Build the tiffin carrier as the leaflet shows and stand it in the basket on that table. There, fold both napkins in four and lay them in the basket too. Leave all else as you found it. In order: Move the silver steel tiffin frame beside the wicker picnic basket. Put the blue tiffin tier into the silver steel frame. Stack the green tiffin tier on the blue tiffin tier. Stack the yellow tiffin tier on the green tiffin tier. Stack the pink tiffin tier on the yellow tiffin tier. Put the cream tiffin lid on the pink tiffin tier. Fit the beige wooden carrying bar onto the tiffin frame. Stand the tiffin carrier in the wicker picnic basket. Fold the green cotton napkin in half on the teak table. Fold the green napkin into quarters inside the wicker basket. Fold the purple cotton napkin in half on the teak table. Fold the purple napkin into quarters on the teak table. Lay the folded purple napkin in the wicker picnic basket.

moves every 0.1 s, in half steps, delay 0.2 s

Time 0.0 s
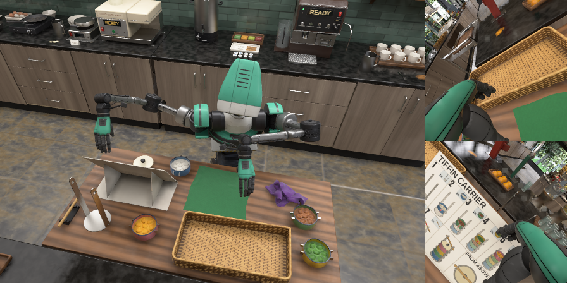C544 R372766526500600501505501400096t515488623i521606624m504606625r487607622l472604602e413759604 L533786476500600501495499600096t515512623i521394624m504394625r487393622l472396602e617739521

hold
R500496500 L500496500
R501488503e499490502 L501486503e499494502
R501476503e497480505 L501474503e499484504
R499466504e496468509 L501464503497500501500e499472509
R499458504498500499500e496460509 L501458503e498462511
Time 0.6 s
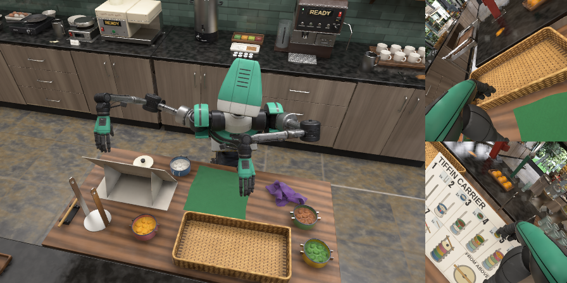C544 R372763526500600501505501400096t515488623i521606624m504606625r487607622l472604602e413757605 L533783476500600501496499600096t515512623i521394624m504394625r487393622l472396602e616738522

R501452503e495456507 L501450503e497458512
R500444500e493452503 L500442500e495456514
R500446500e493452503 L500446500e495456514
R500450500e495452507 L500452500e495454514
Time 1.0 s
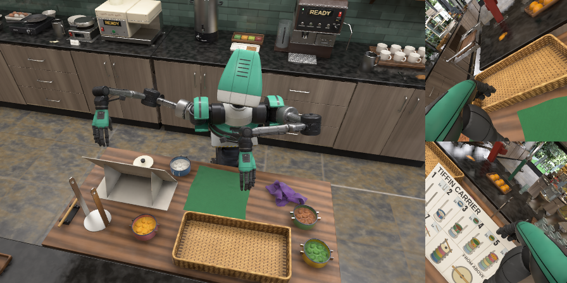C544 R372753527500600500506500400096t515488623i521606624m504606625r487607622l472604602e411748606 L533772477500600500495500600096t515512623i521394624m504394625r487393622l472396602e616729525

R500456500e495454507 L500456500e497456512
R500456500499500502500e497454508 L500456500e497454512
R500458500e497458508 L500460500e497458512
R501460498e497460505 L502462501e496462509
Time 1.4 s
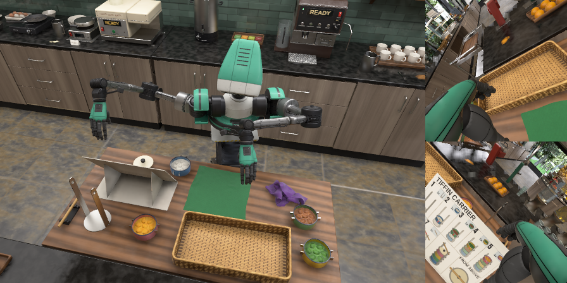C544 R371743527500600500505500400096t515488623i521606624m504606625r487607622l472604602e410738607 L533762477500600500496500600096t515512623i521394624m504394625r487393622l472396602e615720527

R501458498e496458502 L500458500e496460509
R500460500e496458502 L500460500e496460509
R500460500e496460502 L500462500e497462508
R500458500e498456503 L503460499e497460508
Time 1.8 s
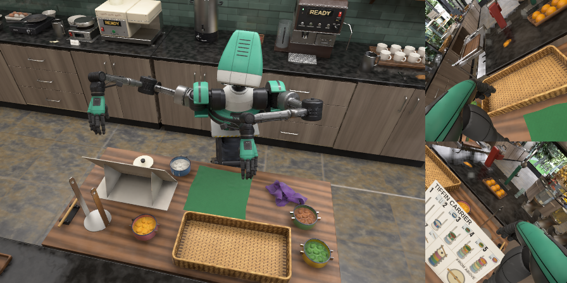C544 R371734527499600500506500400096t515488623i521606624m504606625r487607622l472604602e409729607 L533754477500600500495500600096t515512623i521394624m504394625r487393622l472396602e614711529

R501458498e498456503 L501458498e497460508
R500462500e498458503 L501462498e497462508
R500464500e498460503 L500464500e495462507
R500466500e498462503 L500466500e497464505
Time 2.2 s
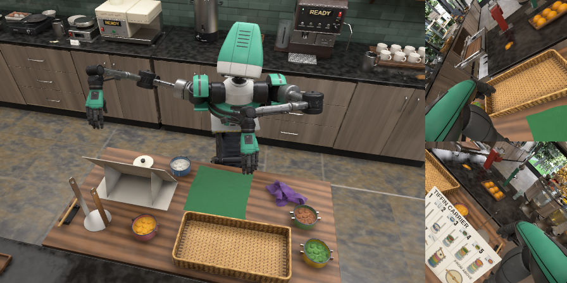C544 R371726527499600500506500400096t515488623i521606624m504606625r487607622l472604602e409720608 L533745477500600500496500600096t515512623i521394624m504394625r487393622l472396602e614703531

R501460498e497458501 L500460500e497462505
R501458498500500500500e497456501 L500460500e497460505
R500458500e497454501 L502458501e497458505
R500456500e499452502 L501456498e497458505
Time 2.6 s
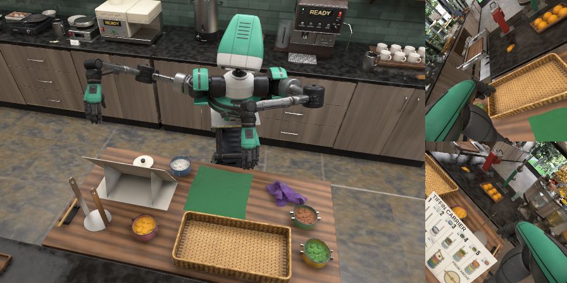C544 R371718526499600500505500400096t515488623i521606624m504606625r487607622l472604602e408712609 L533738477500600500496500600096t515512623i521394624m504394625r487393622l472396602e613695532

R501460498e499454502 L501462498503500499500e497462505
R501466498503500499500e499460502 L500468500e496468502
R501468498e499458504 L500470500500500500500e499466502
R500474500e500460510 L500474500e501468503
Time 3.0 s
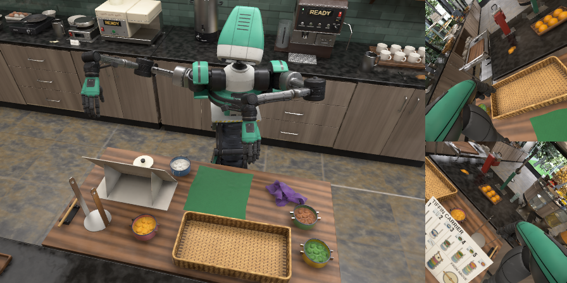C544 R372710526500600500506500400096t515488623i521606624m504606625r487607622l472604602e408703609 L533730477500600501496499600096t515512623i521394624m504394625r487393622l472396602e612687533

R500486500e502474508 L503486499
hold
hold
L498500499
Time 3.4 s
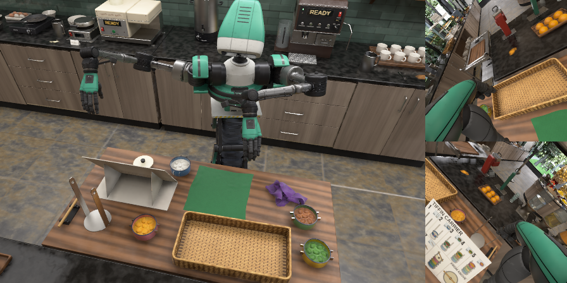C544 R372706526500600501506501400096t515488623i521606624m504606625r487607622l472604602e408697610 L534726476500600500496500600096t515512623i521394624m504394625r487393622l472396602e613683534

R500496500
hold
hold
L498498503501500503500
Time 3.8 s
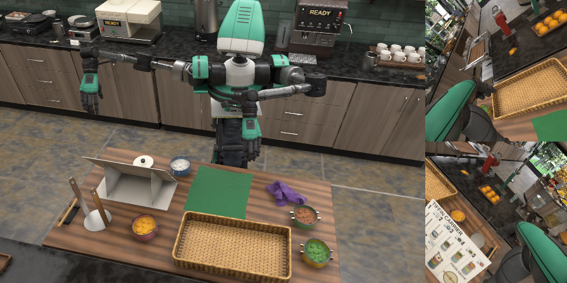C544 R371706526500600501506501400096t515488623i521606624m504606625r487607622l472604602e408697610 L533727476500600500496500600096t515512623i521394624m504394625r487393622l472396602e612683534

L494502505504500508500
L492506509508498513500
L487508513512496518500
L480510518516496526500
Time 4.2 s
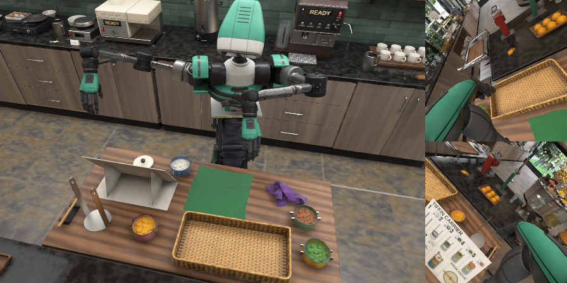C544 R371706526500600501506501400096t515488623i521606624m504606625r487607622l472604602e408697610 L532727477495600503495496600096t515512623i521394624m504394625r487393622l472396602e613684533

L474510524520496531500e513536495
L474510528526494537500
L471506531528490544500
L471498531532488549500
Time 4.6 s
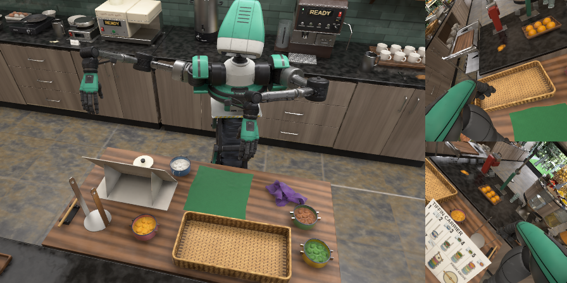C544 R371706526500600501506501400096t515488623i521606624m504606625r487607622l472604602e408697610 L526729483474595517494481598096t515512623i521394624m504394625r487393622l472396602e616691533

L471490531537486552500e525556505
L475482529541484557500e527562506
L482474526546480560500e533566513
L493462522549476563500e535568519
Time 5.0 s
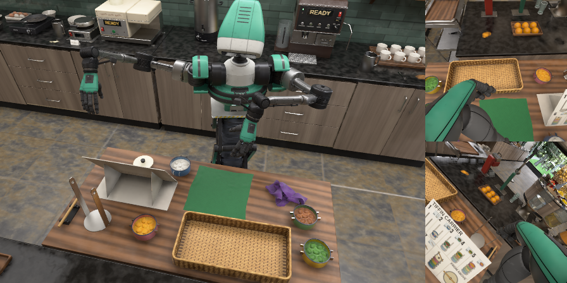C544 R371706526500600501506501400096t515488623i521606624m504606625r487607622l472604602e408697610 L519727490440572535496454589096t515512623i521394624m504394625r487393622l472396602e622702533

L504454515555474564500e537568523
L517442504559472567500e537568530
L534438492562470569500e539572539
L553434483565468571500e541568547
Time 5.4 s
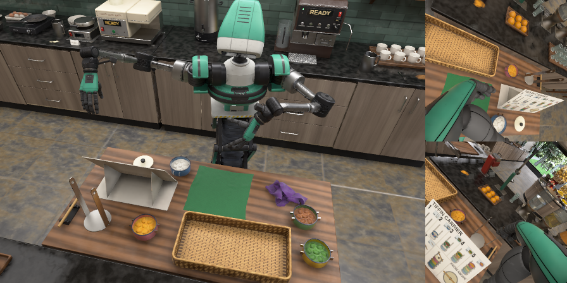C544 R372706526500600501506501400096t515488623i521606624m504606625r487607622l472604602e408697610 L518716493410522539510424565096t515512623i521394624m504394625r487393622l472396602e629716538

L576436474568466571500e544568556
L596440466571466570500e540562559
L613446458573468571500e542556567
L631454454574468572500e540550573
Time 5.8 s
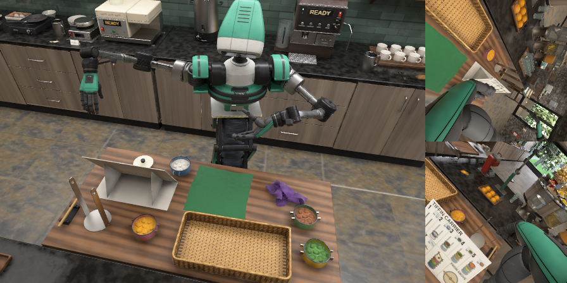C544 R372706526500600501506501400096t515488623i521606624m504606625r487607622l472604602e408697610 L532700487408462511540413529096t515512623i521394624m504394625r487393622l472396602e638729549

L645464454573468571500e538542579
L656474456573470571500e539532582
L661484462571472570500e536522582
L663494471569474569500
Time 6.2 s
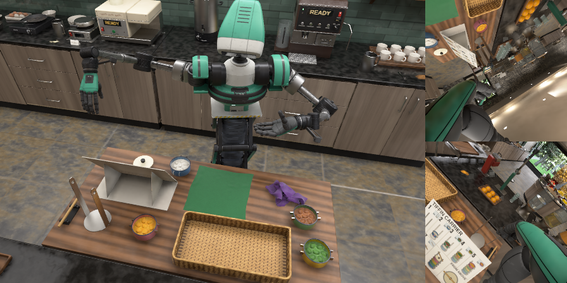C544 R372706526500600501506501400096t515488623i521606624m504606625r487607622l472604602e408697610 L563691475440430462576435500096t515512623i521394624m504394625r487393622l472396602e647737565

L660500478566476569500
L651506484564478570500
L638504490558476568500
L607488495543468561500
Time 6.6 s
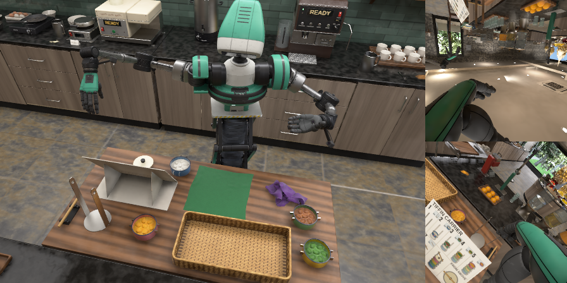C544 R372706526500600501506501400096t515488623i521606624m504606625r487607622l472604602e408697610 L598691468483441421598481494096t515512623i521394624m504394625r487393622l472396602e654737582

L573480499526458547500
L548486504521454533500
L538500511523456523500e498508518
L533514520529460517500e498510518
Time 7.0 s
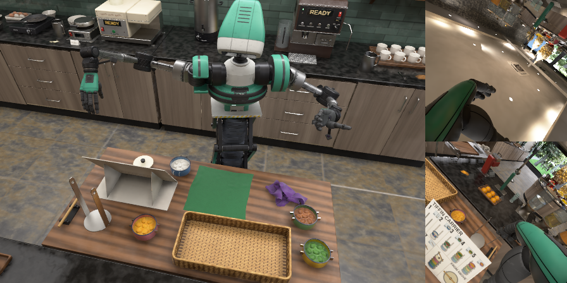C544 R372706526500600501506501400096t515488623i521606624m504606625r487607622l472604602e408697610 L617690467524463410597515519096t515512623i521394624m504394625r487393622l472396602e656736590

L528526526535466516500e495514514
L530518527534468525500e496512502
L536500525526470540500e495510487
L540484523520472552500e494508474
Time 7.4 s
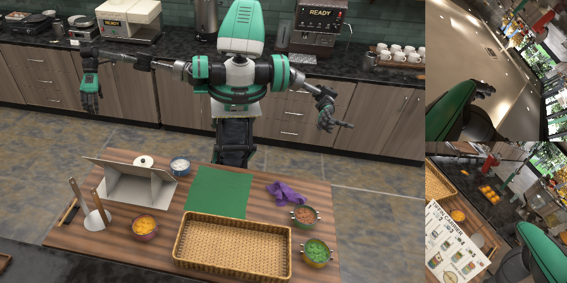C544 R372706526500600501506501400096t515488623i521606624m504606625r487607622l472604602e408697610 L625695472550489414586520547096t515512623i521394624m504394625r487393622l472396602e656738593

L538480526517474560500e493506468
L537490530518474566500e493502471
L544528535525476573500e498498492
L547568537534480574500e506494519
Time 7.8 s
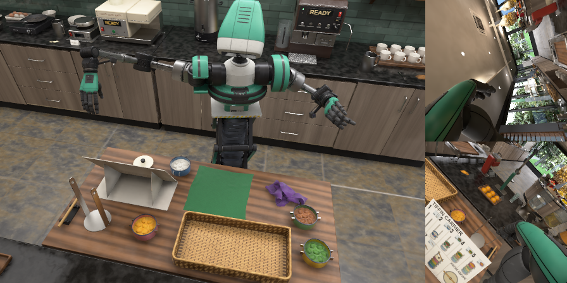C544 R372706526500600501506501400096t515488623i521606624m504606625r487607622l472604602e408697610 L634693478562525426562543566096t515512623i521394624m504394625r487393622l472396602e654739588

L542586538538486569500e510492536
L531580540538488562500e511486537
L520568542535488555500e511482534
L512558542533488551500e510482531
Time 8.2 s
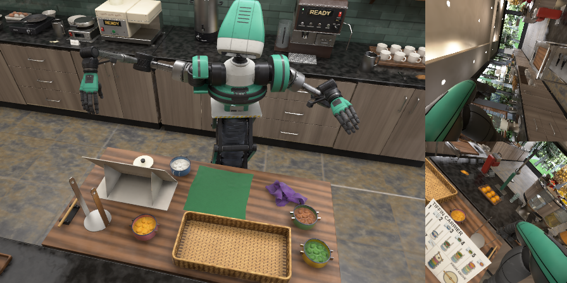C544 R372706526500600501506501400096t515488623i521606624m504606625r487607622l472604602e408697610 L641710487545570445530547583096t515512623i521394624m504394625r487393622l472396602e656738593

L505546542529488546500e508482527
L501536542526488540500e508482524
L499528538524490533500e506482519
L496522534521492529500e506484516
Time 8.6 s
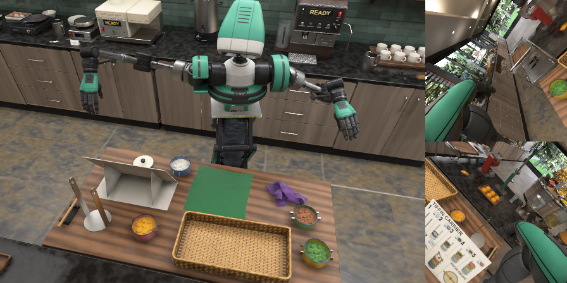C544 R372706526500600501506501400096t515488623i521606624m504606625r487607622l472604602e408697610 L642722496522591465508534594096t515512623i521394624m504394625r487393622l472396602e657735600

L497516529519494525500e505486513
L496510524515494520500e505488511
L495508518512494515500e503490509
L495506514508496510500e502494508
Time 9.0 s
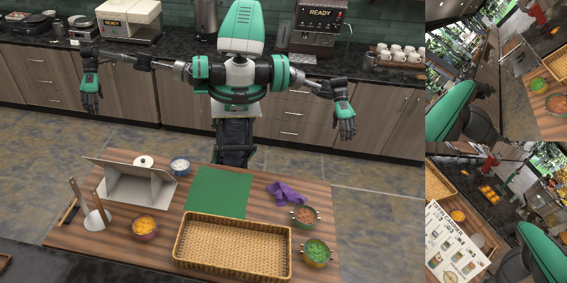C544 R372706526500600501506501400096t515488623i521606624m504606625r487607622l472604602e408697610 L641726503506597478498522598096t515512623i521394624m504394625r487393622l472396602e658733603

L499502509505498506500
hold
hold
hold
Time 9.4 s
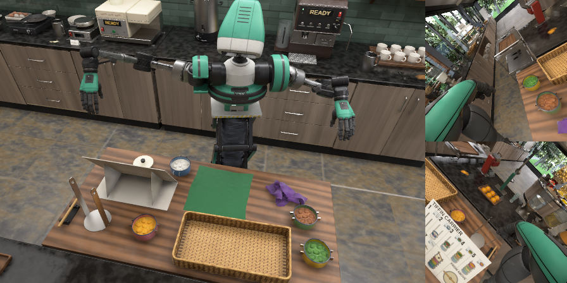C544 R372706526500600501506501400096t515488623i521606624m504606625r487607622l472604602e408697610 L640727506501598483495517598096t515512623i521394624m504394625r487393622l472396602e658732604

R501500498
R501500491
R505502475499498502500
R511504452498496503500
R518508428498496503500
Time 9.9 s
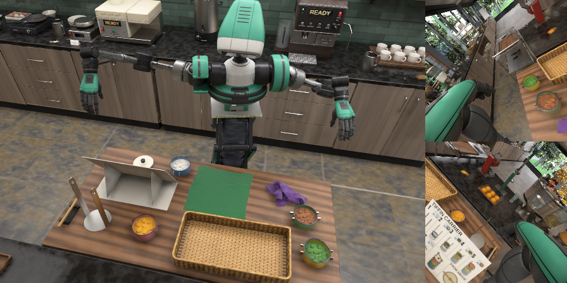C544 R372706524499600501506501400096t515488623i521606624m504606625r487607622l472604602e408697608 L640727506501598483495517598096t515512623i521394624m504394625r487393622l472396602e658732603

R525512406497494505500
R537516389495492504500
R548518376492492504500
R562520366491492503500
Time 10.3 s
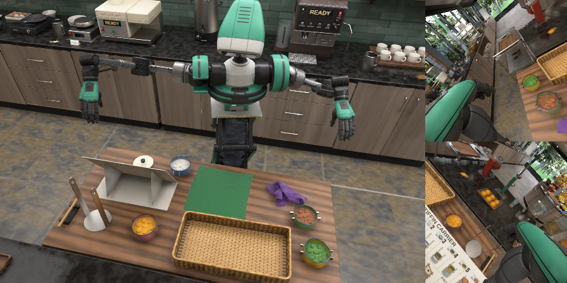C544 R377708506497600498511499401096t515488623i521606624m504606625r487607622l472604602e406699596 L640727506501598483495517598096t515512623i521394624m504394625r487393622l472396602e658732603

R577524359491490503500
R591528356490490500500
R605530356490490500500
R615532363489490498500e540532399
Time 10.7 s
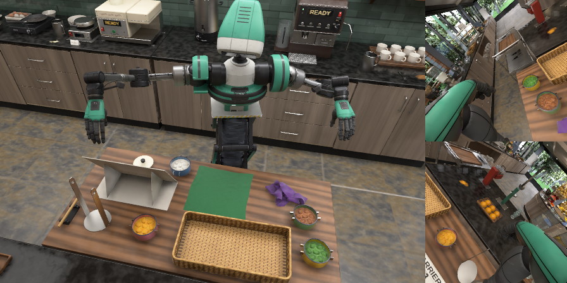C544 R392713476496600492517493402096t515488623i521606624m504606625r487607622l472604602e408705574 L640727506501598483495517598096t515512623i521394624m504394625r487393622l472396602e658732603

R622532375488490497500e547540406
R626534390489492495500e551540414
R624532403490492493500e553534425
R620530417492492494500e554530435
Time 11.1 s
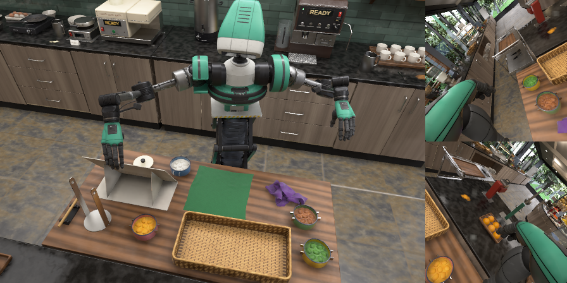C544 R417720450499599485524485404096t515488623i521606624m504606625r487607622l472604602e418713554 L640727505501598483495517598096t515512623i521394624m504394625r487393622l472396602e658732603

R609526432492494494500e552528446
R594522448495494494500e546526461
R575514461495496494500e537520470
R553512476496496495500e526516479
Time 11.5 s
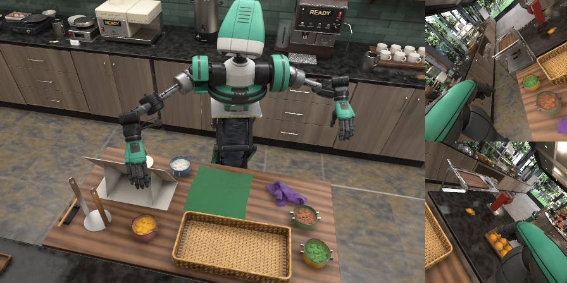C544 R440725434504598480528480406096t515488623i521606624m504606625r487607622l472604602e429718542 L640726505501598483495517598096t515512623i521394624m504394625r487393622l472396602e658732603

R531506487
R512502496
hold
hold
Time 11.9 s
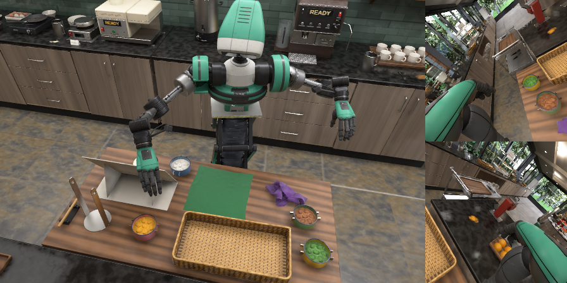C544 R448727431507597479529478407096t515488623i521606624m504606625r487607622l472604602e433720539 L640727505501598483495517598096t515512623i521394624m504394625r487393622l472396602e658732603

hold
R500520500t500502501i500498501m500497500r500497500l500498501 L500518500
R498544499t500508501i500492501m500492500r500492500l500494503 L500540500
R498570499t500511501i500489501m500488500r500488500l500492504 L500562500
R498584499t500512500i500487500m500488500r500488500 L500574500
